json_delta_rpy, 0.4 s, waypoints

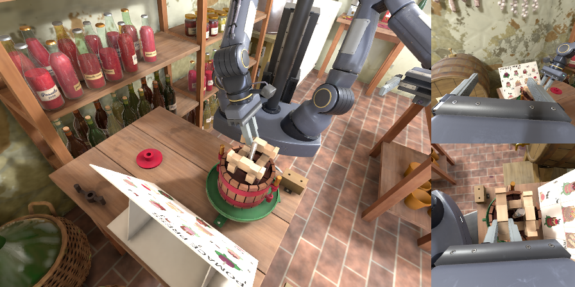R 379 -33 1003, 12 44 -89, 96 -27 -1, 22. L 331 278 1200, 82 -57 -7, -57 -81 -14, 110. Base. Camera 850 -16 1439, -67 -18 -72, -33 94 7

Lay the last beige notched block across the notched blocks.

{"right": {"position": {"x": 4.8, "y": -3.8, "z": -16.9}, "rotation": {"roll": 0.1, "pitch": -0.5, "yaw": 0.5}, "grip": 0.00}, "left": {"position": {"x": -0.1, "y": -0.1, "z": 0.0}}}
